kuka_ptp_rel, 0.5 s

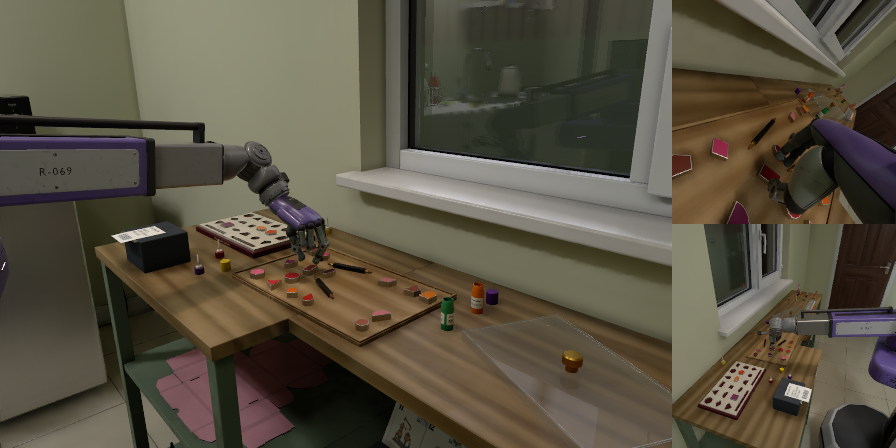R joints -25 82 128 -40 -76 86, 681 169 47, 3 -4 -100, 60 -80 4, 25, tips 15 28 122, 24 68 123, 7 67 123, -9 31 78, -18 33 70. Torso joints 585. Base. Camera 307 -787 429, 40 87 -29, 90 -43 -3

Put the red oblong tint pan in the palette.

PTP_REL {A1 -0.07, A2 -1.68, A3 4.6, A4 -0.28, A5 1.24, A6 1.17}
GRIP(16.3)
SET_thumb({thumb_x 0.1, thumb_y 4.8, thumb_z 0.0})
SET_index({index_x 0.0, index_y -2.9, index_z 0.0})
SET_middle({middle_x 0.0, middle_y -5.1, middle_z 0.0})
